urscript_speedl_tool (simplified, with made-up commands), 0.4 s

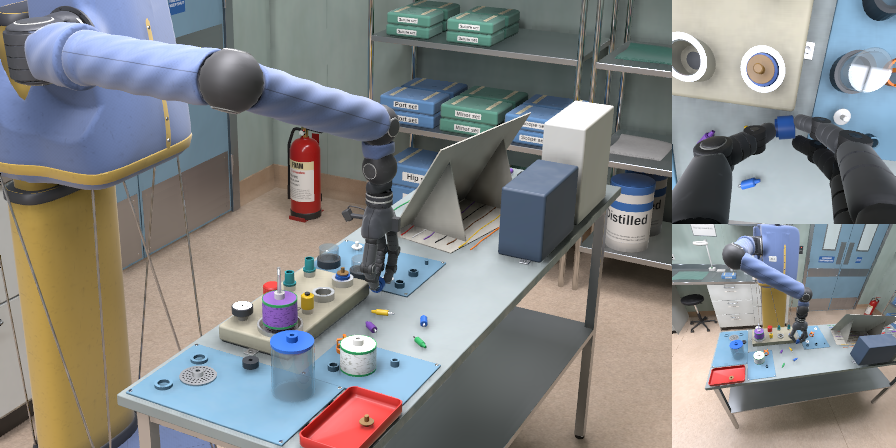R 92 1032 2190, 0 100 0, 43 0 90, 21, tips 0 -21 176, 15 21 178, -15 22 178. Base. Camera 1052, 0 38 92, 100 0 0

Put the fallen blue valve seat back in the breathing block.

speedl(in_tool([-0.106, 0.044, -0.030, 0.02, -0.01, -1.21]), a=5)
rq_move(245)
set_thumb([0.000, 0.000, 0.000])
set_index([0.000, 0.000, 0.000])
set_middle([0.000, 0.000, 0.000])
set_base([0.000, 0.000, 0.000])
